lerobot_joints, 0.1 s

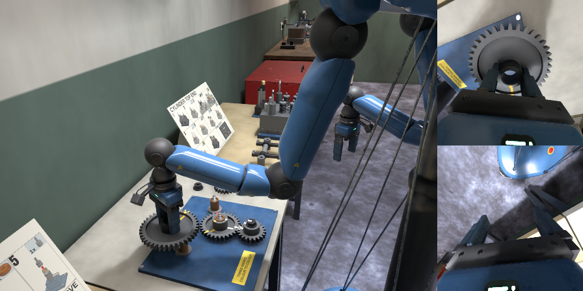R joints 0 -29 138 0 -109 0, 252 -213 108, 0 0 -100, 0 100 0, 94. L joints 46 9 102 0 -112 -136, 360 509 107, 0 0 -100, 100 1 0, 46. Torso joints 756. Base. Camera -303 866 697, 70 -57 -43, -65 -76 -4
{"right_j1.pos": -0.4, "right_j2.pos": -28.7, "right_j3.pos": 137.5, "right_j4.pos": 0.0, "right_j5.pos": -108.9, "right_j6.pos": 0.4, "right_grip.pos": 100, "left_j1.pos": 46.4, "left_j2.pos": 9.4, "left_j3.pos": 102.3, "left_j4.pos": 0.1, "left_j5.pos": -111.7, "left_j6.pos": -135.9, "left_grip.pos": 49, "t1.pos": 755.7, "forward.pos": 0.0, "left.pos": 0.0, "turn_left.pos": 0.0}

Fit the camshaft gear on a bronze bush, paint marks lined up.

{"right_j1.pos": 0.0, "right_j2.pos": -28.9, "right_j3.pos": 137.6, "right_j4.pos": 0.1, "right_j5.pos": -108.7, "right_j6.pos": 0.0, "right_grip.pos": 100, "left_j1.pos": 46.7, "left_j2.pos": 7.3, "left_j3.pos": 106.0, "left_j4.pos": 0.1, "left_j5.pos": -113.3, "left_j6.pos": -143.2, "left_grip.pos": 28, "t1.pos": 756.2, "forward.pos": -0.1, "left.pos": 0.1, "turn_left.pos": 0.0}
